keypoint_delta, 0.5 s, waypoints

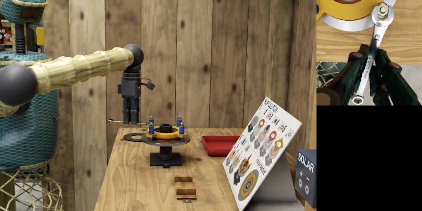R -97 336 1480, -1 100 -1, -22 -1 -98, 13. Base. Camera 512, 0 19 98, 100 -1 0

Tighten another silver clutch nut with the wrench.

R505499509504500487505501515
